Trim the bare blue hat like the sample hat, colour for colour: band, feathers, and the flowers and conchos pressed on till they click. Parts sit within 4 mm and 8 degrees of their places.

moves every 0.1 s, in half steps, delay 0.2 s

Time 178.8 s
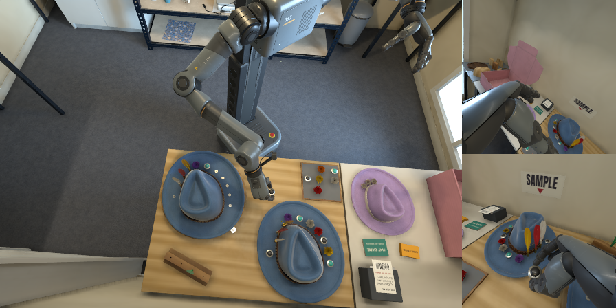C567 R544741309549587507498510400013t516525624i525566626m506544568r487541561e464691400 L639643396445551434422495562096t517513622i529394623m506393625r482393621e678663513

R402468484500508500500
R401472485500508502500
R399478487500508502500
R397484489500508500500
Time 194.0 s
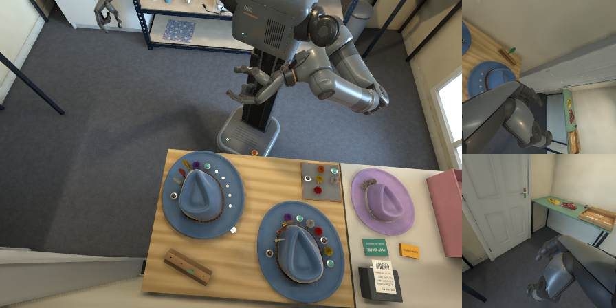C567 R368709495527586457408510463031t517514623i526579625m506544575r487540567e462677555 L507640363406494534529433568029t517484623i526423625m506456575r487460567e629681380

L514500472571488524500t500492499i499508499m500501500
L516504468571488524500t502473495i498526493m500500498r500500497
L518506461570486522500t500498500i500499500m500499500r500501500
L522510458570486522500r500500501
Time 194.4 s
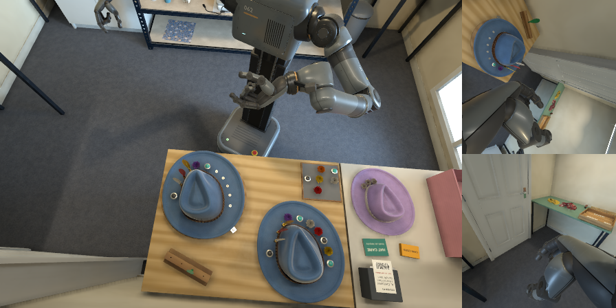C567 R368709495527586457408510463031t517514623i526579625m506544575r487540567e462677555 L510639357408463513539412528021t517481623i526430624m506457575r487460567e629689385

L523514456570486522500
L527518453570484522500m500500501
L528522451572484521500
L530528450573484523500e504526528
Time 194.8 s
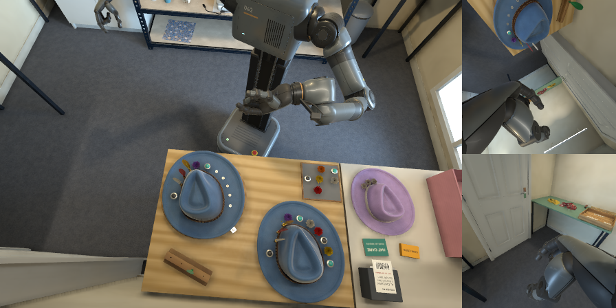C567 R368709495526586457408510463031t517514623i526579625m506544575r487540567e462677555 L515641347416450479554417485024t517481623i526427625m506456575r487460567e630695390

L534534450571484524500
L536540449568482522500
L538544451568482522500
L541548452569482524500
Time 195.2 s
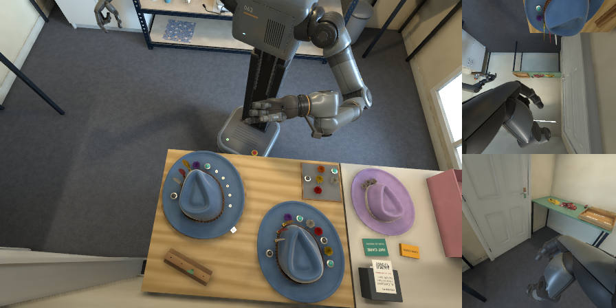C567 R368709495526586457408510463031t517514623i526579625m506544575r487540567e462677555 L522647336428455447568441456025t516482623i526426625m506456575r487460567e631699395

L545552453569482526500
L548556455569480526500
L548562457569478526500
L551566460567478526500
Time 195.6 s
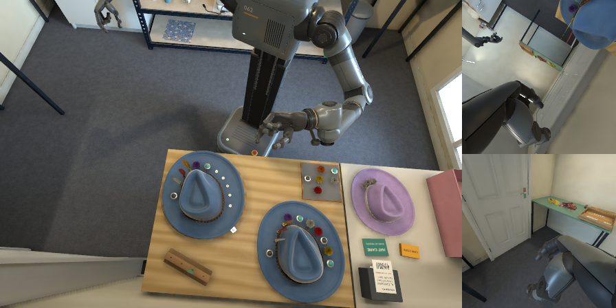C567 R368709495527586457408510463031t517514623i526579625m506544575r487540567e462677555 L533660323445483418583488446025t516482623i526426625m506456575r487460567e637701403

L554568464566478529500
L556570467566476529500
L560576473566474529500
L562578476564472531500
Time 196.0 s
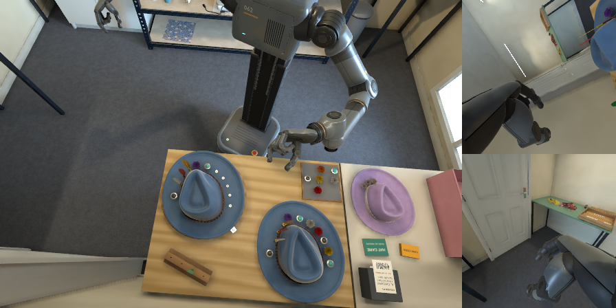C567 R368709495527586457408510463031t517514623i526579625m506544575r487540567e462677555 L545676314459518410589531466025t516482623i526426625m506456575r487460567e643699410

L563580480562470532500
L566582486560468532500
L570584491558468532500
L572584495558466532500
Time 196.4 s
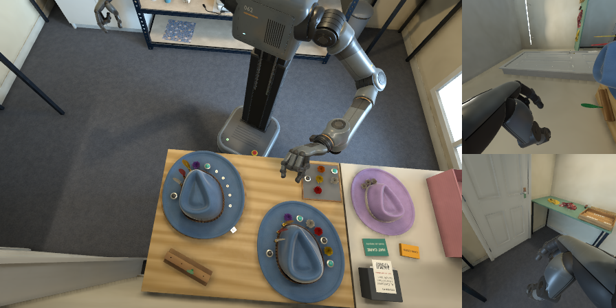C567 R368709495526586457408510463031t517514623i526579625m506544575r487540567e462677555 L558692309468547418582557501025t516482623i526426625m506456575r487460567e648695414

L576584500556462533500
L579584505554460533500
L582584511552458534500
L585586516550454534500
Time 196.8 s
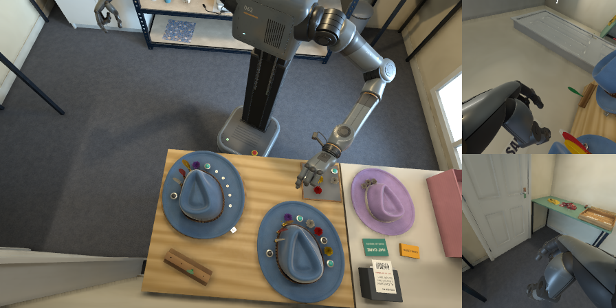C567 R368709495526586457408510463031t517514623i526579625m506544575r487540567e462677555 L576714309471575440555564553025t516482623i526426625m506456575r487460567e656687423

L589586522548452533500
L590584528546450531500e517476529
L593580533541448530500e515476530
L596576538539444528500e512482534
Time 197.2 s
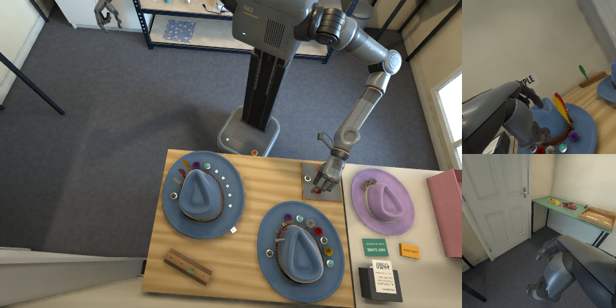C567 R368709495526586457408510463031t517514623i526579625m506544575r487540567e462677555 L595734314466585460514546587025t516482623i526426625m506456575r487460567e659682430

L598574544537444527500e508488537
L597570551534444525500e506490538
L595562553529444522500e505492540
L589554552525448519500e502496538
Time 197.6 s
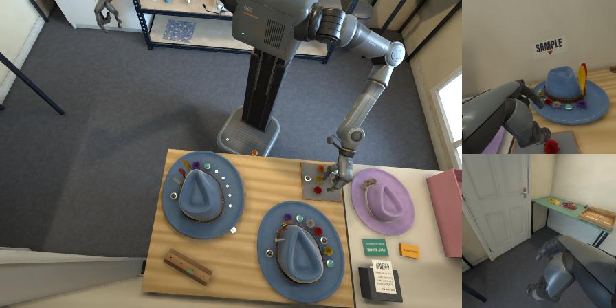C567 R368709495526586457408510463031t517514623i526579625m506544575r487540567e462677555 L614749322462587470473521594025t516482623i526426625m506456575r487460567e661680436

L576546549519454514500e501498533
L560534542514462509500e500498527
L546524531510472506500
L529516520507482505500
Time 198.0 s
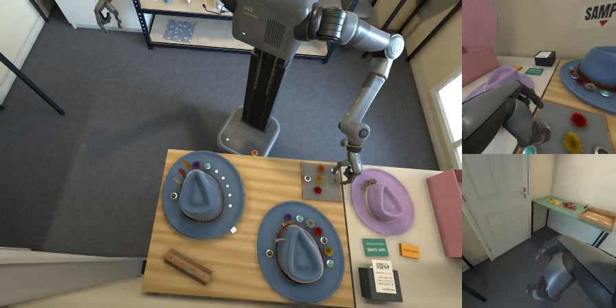C567 R368709495526586457408510463031t517514623i526579625m506544575r487540567e462677555 L635763335459586470435495575025t516482623i526426625m506456575r487460567e661679446

L514508509
hold
hold
hold
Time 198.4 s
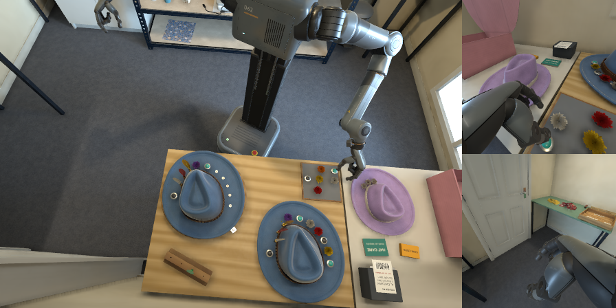C567 R368709495526586457408510463031t517514623i526579625m506544575r487540567e462677555 L640765339460586469427490567025t516482623i526426625m506456575r487460567e661679447

hold
L486506491
L473514481
L473518477
L477520480
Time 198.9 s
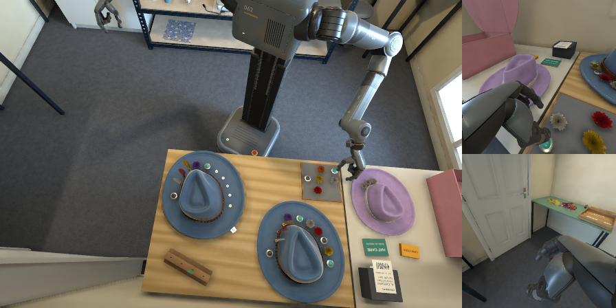C567 R368709495526586457408510463031t517514623i526579625m506544575r487540567e462677555 L638766338460586470427490568025t516482623i526426625m506456575r487460567e660681445

L485522487
L490522494
L493520497
L495518497
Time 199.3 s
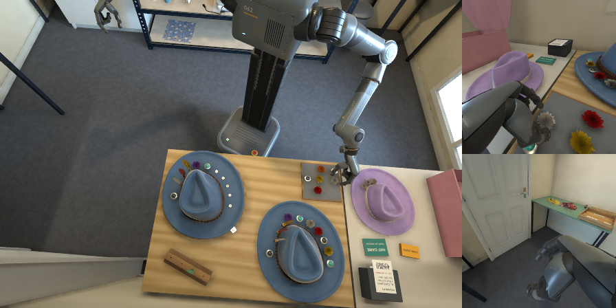C567 R368709495526586457408510463031t517514623i526579625m506544575r487540567e462677555 L634770334460587470427490568025t516482623i526426625m506456575r487460567e659686443

L498512498
L498504498
hold
Li500499500
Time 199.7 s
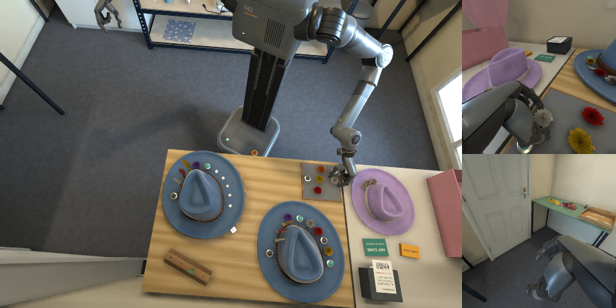C567 R368709495526586457408510463031t517514623i526579625m506544575r487540567e462677555 L633774333460587469427490568025t516482623i526426625m506456575r487460567e657689442

hold
Lt501496500i500502500
Lt501495500i500504500
Lt500495500
Lt500496500i500504500
Lt500496500i500504500
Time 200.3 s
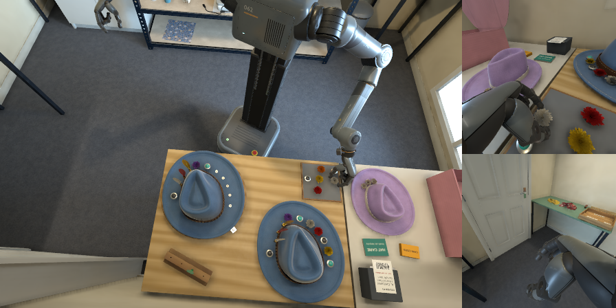C567 R368709495526586457408510463031t517514623i526579625m506544575r487540567e462677555 L633774333461587469427491568020t517478623i526428625m506456575r487460567e657690442

Li500504500
Lt500496500i500504500
Lt500499500i500502500
Lt500496499i500504499m500500497r500500497
hold
Lt500495499i500505499m500500497r500500497
Lm500500497r500500497
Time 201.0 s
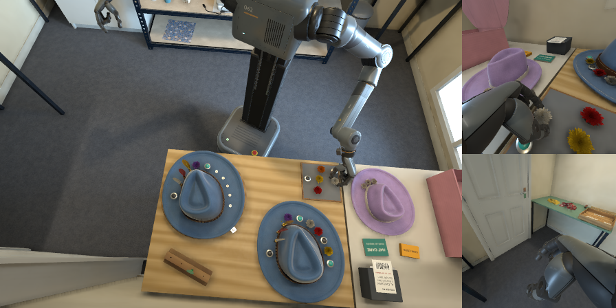C567 R368709495526586457408510463031t517514623i526579625m506544575r487540567e462677555 L633774333460587469427490568016t517476624i526431625m506456573r487460565e657689442

hold
Lm500500497r500500497
hold
L502498502e505492497
L502478502e512478497
L496454499i500504499r500499500e516466499
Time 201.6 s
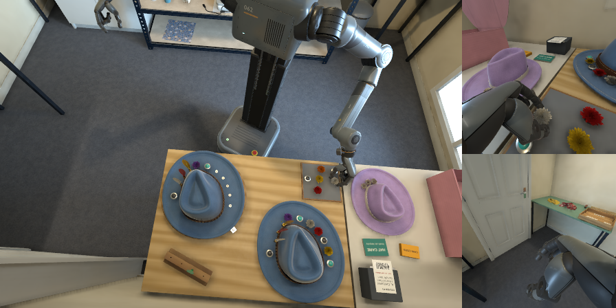C567 R368709495526586457408510463031t517514623i526579625m506544575r487540567e462677555 L633774333460587469427490568015t517475623i526431625m506456569r487459561e657689442

L478446501e516464497
L457452501500502500500e511474494
L429470501500506500500e501496487
L404486500500508500500e491520479
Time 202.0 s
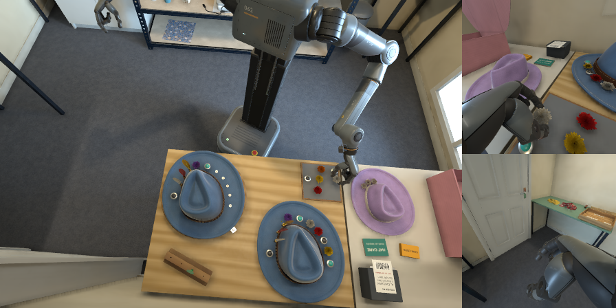C567 R368709495526586457408510463031t517514623i526579625m506544575r487540567e462677555 L630765334460587470427490568015t516475623i525431625m506456569r487459561e660682441

L394494501500508500500e486530474
L394494502500508500500e483534469
L394494502500508500500e479538468
L394494502500508502500e474540465
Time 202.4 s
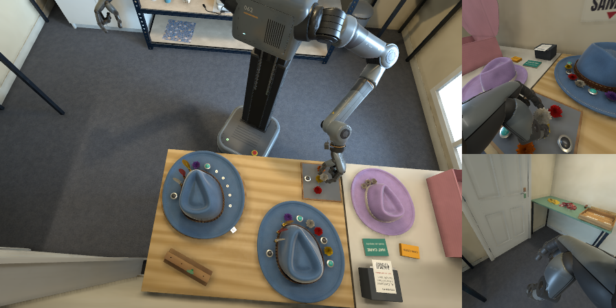C567 R368709495526586457408510463031t517514623i526579625m506544575r487540567e462677555 L609761334459587472431490572015t516475623i525431625m506456568r487459561e658688436

L392494503500510502500e469542462
L393494505500510500500e463544461
L395494504500508500500e459546462
L395496506500508500500e453546461
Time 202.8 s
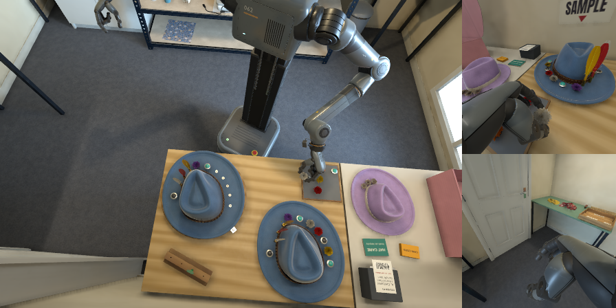C567 R368709495526586457408510463031t517514623i526579625m506544575r487540567e462677555 L585760334457587475436490576015t516475623i525431625m506456568r487459561e651698427

L393498509500508500500e449546462
L394498511500510502500e443544465
L394498513500510502500e440542468
L395498515500508500500e436540469
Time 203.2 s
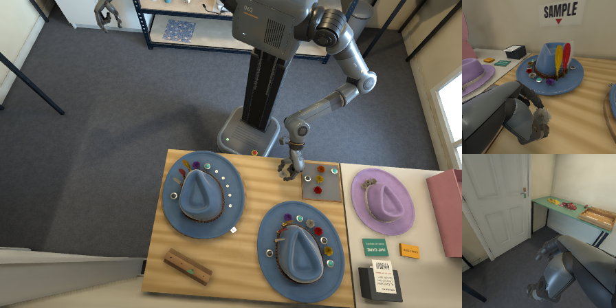C567 R368709495526586457408510463031t517514623i526579625m506544575r487540567e462677555 L561759336456587477441491580015t516475623i525431625m506456568r487459561e639708419

L395500517500508500500e434536469
L396500519500510500500e431532472
L396500519500510500500e429528474
L396500519500510502500e425524475
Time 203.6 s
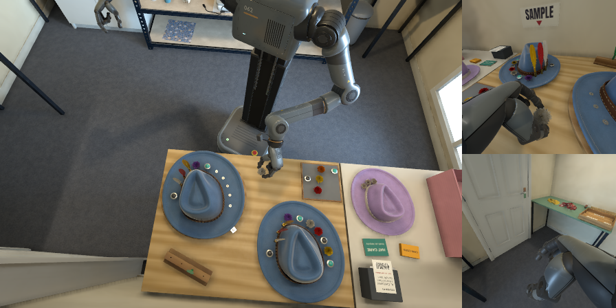C567 R368709495526586457408510463031t517514623i526579625m506544575r487540567e462677555 L538759339454587480446491584015t516475623i525431625m506456568r487459561e624716412

L396500519500510502500e424518478
L399504518500508500500e424514480
L415516514500508500500e433510484
L435528510e447506491
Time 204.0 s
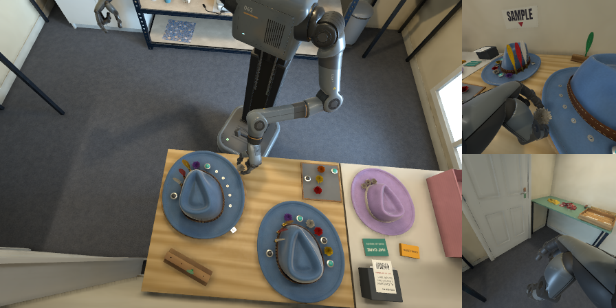C567 R368709495526586457408510463031t517514623i526579625m506544575r487540567e462677555 L514759343453587484453491588015t516475623i525431625m506456568r487459561e607720407

L460532503
L481530498500502502500
L494520499
Lt502496500
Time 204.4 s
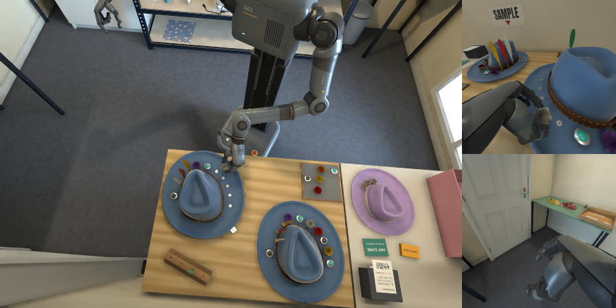C567 R368709495526586457408510463031t517514623i526579625m506544575r487540567e462677555 L502765345453587485455491589015t516475623i525431625m506456568r487459561e598721405

hold
hold
L483502498
L464506495
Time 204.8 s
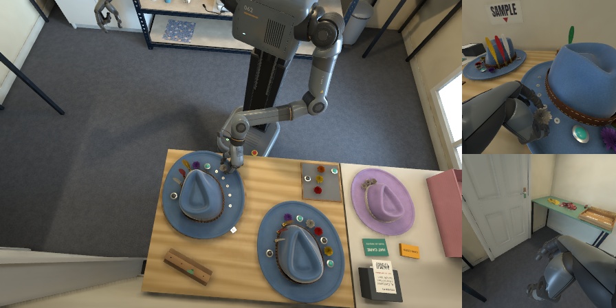C567 R368709495526586457408510463031t517514623i526579625m506544575r487540567e462677555 L501767345452586486456490589016t517476624i525431625m506456568r487459561e598721406

L460508494
L466508493
L481508496
L495510497
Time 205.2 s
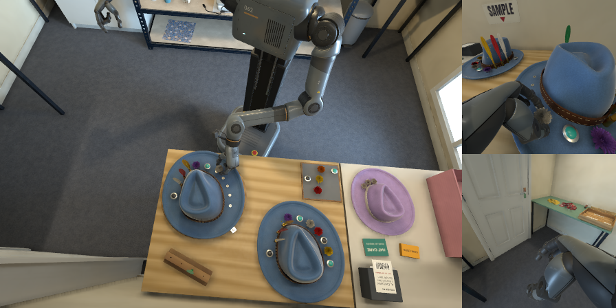C567 R368709495526586457408510463031t517514623i526579625m506544575r487540567e462677555 L494768343452587486456490589016t518476624i525431625m506456568r487459561e590721404

L502512498
L502510498
hold
Lt500496499i500502500
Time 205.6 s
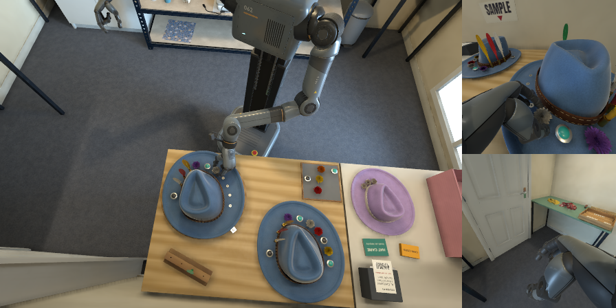C567 R368709495526586457408510463031t517514623i526579625m506544575r487540567e462677555 L493770343452586486456490589015t518476624i525431625m506456568r487459561e589721404

Lt500499500i500501500
Lt500501500i500499500
Lt500502500i500499500
Lt500502500i500498500
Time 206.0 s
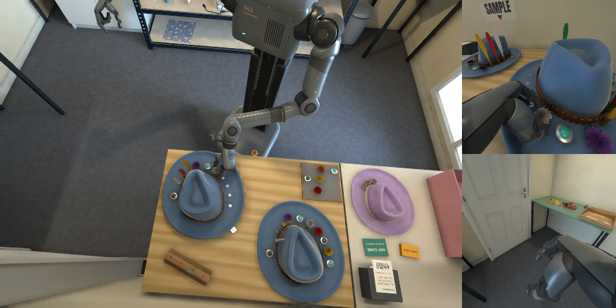C567 R368709495526586457408510463031t517514623i526579625m506544575r487540567e462677555 L493771343452586485456490589016t517476624i526431625m506456568r487459561e589721404

Lt500503500i500497500
Lt500504500i500498500m500500501r500500501
Lt500503500m500500503r500501503
Lt500501500m500500505r500501504
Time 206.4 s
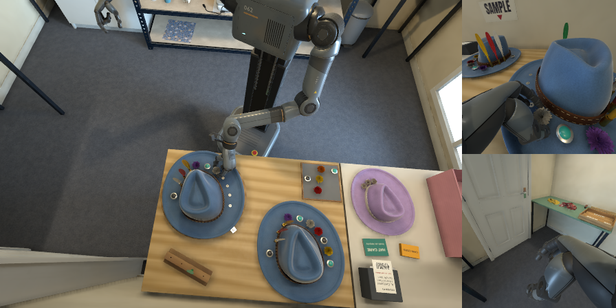C567 R368709495526586457408510463031t517514623i526579625m506544575r487540567e462677555 L493771343452587486456490589020t517478624i526428625m506456568r487459561e589721404

Lr500501504
Lm500500503r500500503
Lm500500502r500500502
hold
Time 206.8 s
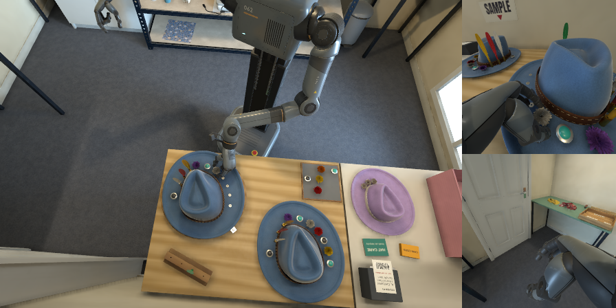C567 R368709495526586457408510463031t517514623i526579625m506544575r487540567e462677555 L493771343452586485456490589022t517480624i526428625m506456573r487460564e589721404

L500498500
L502484500
L502470500
L504474499e506496490
L504484499t500496499i500502500
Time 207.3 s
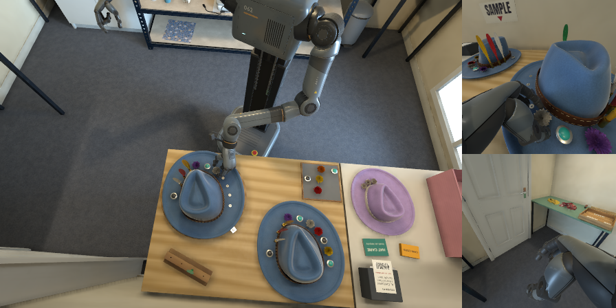C567 R368709495526586457408510463031t517514623i526579625m506544575r487540567e462677555 L493767343452586485456490589022t517480624i526428625m506456575r487460566e590721404

L502494500504494501500t499490499i499508500
L502502500506488501500t499487500i499511500
L500504500504490501500t500489500i499511500
Lt501497499i500505499
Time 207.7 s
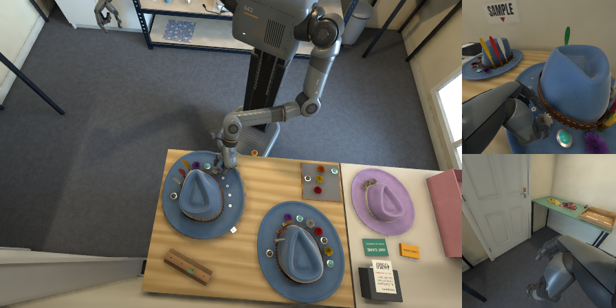C567 R368709495526586457408510463031t517514623i526579625m506544575r487540567e462677555 L494766342452587486452488587011t517472623i525434625m506456575r487460566e589721404

Lt502481493i498521492m500500498r500500498
L502502500t500498500i500502500m500500501r500500501
L502506500t501487496i499512495m500500499r500500499
L500508500t500507503i501493503m500500501r500500501
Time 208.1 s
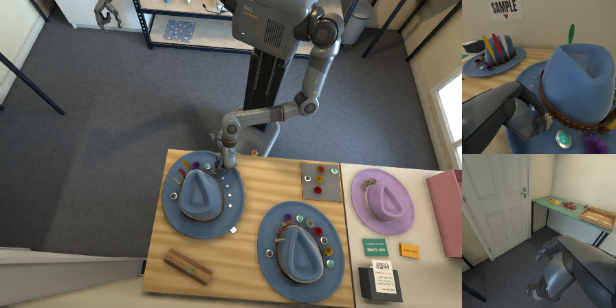C567 R368709495526586457408510463031t517514623i526579625m506544575r487540567e462677555 L493766342452587485450487586000t518461621i524448622m506456574r487460565e589721404

L500518500t500500501i500501500
L502526500t501488495i499511495m500500497r500500498
L502534502t502484494i499515493r500500497
L502540500t501489496i499511495
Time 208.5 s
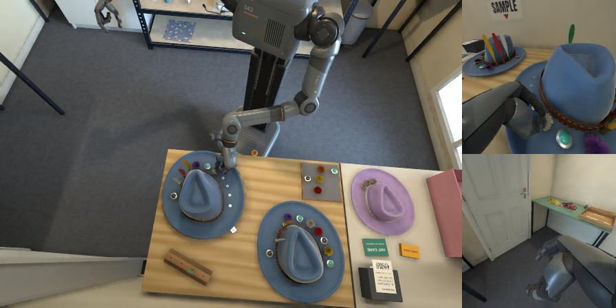C567 R368709495526586457408510463031t517514623i526579625m506544575r487540567e462677555 L494767343451586485451487586000t518462622i524446623m506456575r487460566e589721404

Lt500492497i499507497m500500497r500500497
Lt500494498i499505498m500500497r500500497
Lt500496499i500503499m500500497
L502540500t500496499m500500497r500500497
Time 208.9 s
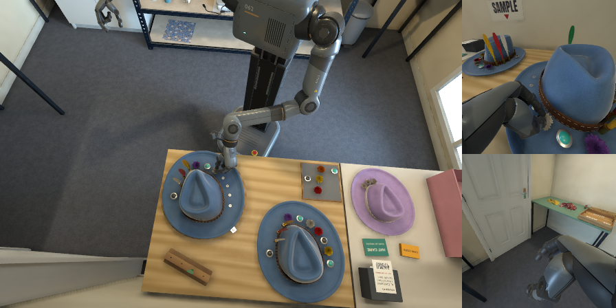C567 R368709496526586457408509463031t517514623i526579625m506544575r487540567e462677555 L494767343450585484451488586000t518461622i524447623m506456570r487460562e589721405

L502536500
L500520498t500499500i500499500m500500501r500499500
L502498500t499505501i500493501m500500505r500500505
L517472502499506496500t499510502i501489502m500500506r500500507e525496493
L535450503495512497500i501490502m500500506
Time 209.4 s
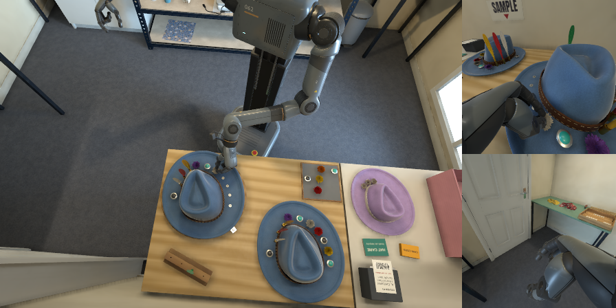C567 R368709496526586457408510463031t517514623i526579625m506544575r487540567e462677555 L494767343451586485451487586000t518461622i524447623m506456567r487459559e589721405

L566458500r500500503
L589478495498500498500
L600492489498494500500e583492517
L603500484500492500500e586486518
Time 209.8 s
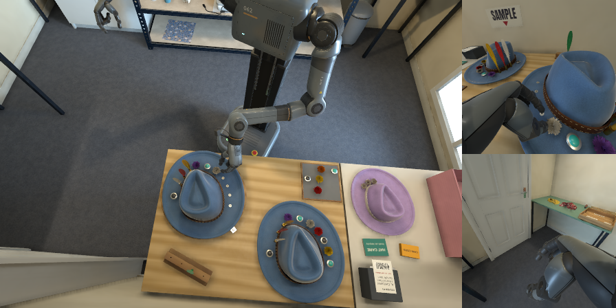C567 R368709495527586457408510463031t517514623i526579625m506544575r487540567e462677555 L504759343452587486455490589008t517471624i525436625m506456575r487460566e603721405

L603502484500492500500e580482521
L605502483500492500500e577480526
L605502485500492500500e575476527
L605502485500490498500e571470527
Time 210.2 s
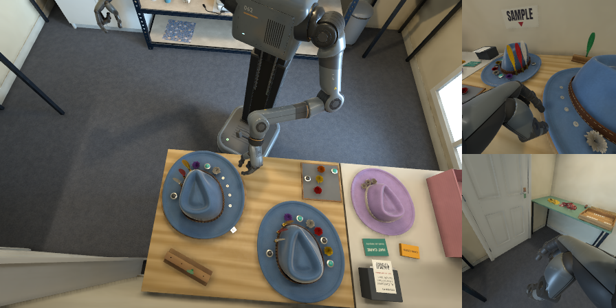C567 R368709495527586457408510463031t517514623i526579625m506544575r487540567e462677555 L524759340453587483451490586009t517471624i525436625m506456575r487460566e617718409

L603502486500490498500e568466528
L603504484500492500500e564464531
L601504484500492500500e560462530
L597504485500492500500t500503500i500498500e553462529
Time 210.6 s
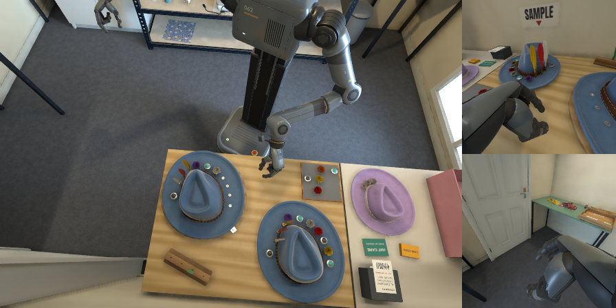C567 R368709495527586457408510463031t517514623i526579625m506544575r487540567e462677555 L550759337455587480444490582009t517471624i525436625m506456575r487460566e636710417

L591506486500492500500t500508500i501492500e545464527
L587508485500492498500t500510500i501490500e538464524
L587508485500492498500t500508500e534466523
L587510485500492500500e532468524
